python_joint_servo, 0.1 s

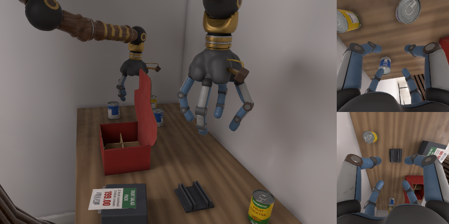R joints 57 80 -116 90 77 -62 -96, 683 -394 277, 4 0 -100, -70 71 -3, 93, tips 0 -56 179, 56 0 179, 0 57 179, -56 0 179. L joints -56 40 96 86 -42 -86 87, 602 241 134, -7 0 -100, 53 -85 -3, 92, tips 0 57 179, 55 0 179, 0 -55 179, -55 0 179. Torso joints 690. Base. Camera 376 -928 532, 31 88 -37, 95 -31 6
right.servo_j([0.991, 1.391, -2.026, 1.566, 1.340, -1.089, -1.669])
right.gripper.move(0.093)
right.move_thumb(0.000, -0.056, 0.179)
right.move_index(0.056, 0.000, 0.179)
right.move_middle(0.000, 0.057, 0.179)
right.move_ring(-0.056, 0.000, 0.179)
left.servo_j([-0.979, 0.690, 1.670, 1.497, -0.726, -1.507, 1.512])
left.gripper.move(0.092)
left.move_thumb(0.000, 0.057, 0.179)
left.move_index(0.055, 0.000, 0.179)
left.move_middle(0.000, -0.055, 0.179)
left.move_ring(-0.055, 0.000, 0.179)
torso.move(0.690)
base.move(0.000, 0.000, 0.000)

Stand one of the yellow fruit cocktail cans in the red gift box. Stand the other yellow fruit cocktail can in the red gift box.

right.servo_j([0.958, 1.389, -2.002, 1.426, 1.388, -1.062, -1.785])
right.gripper.move(0.094)
right.move_thumb(0.000, -0.057, 0.179)
left.servo_j([-0.912, 0.668, 1.587, 1.445, -0.725, -1.512, 1.384])
left.gripper.move(0.093)
left.move_thumb(0.000, 0.056, 0.179)
left.move_index(0.056, 0.000, 0.179)
left.move_middle(0.000, -0.056, 0.179)
left.move_ring(-0.056, 0.000, 0.179)
torso.move(0.688)
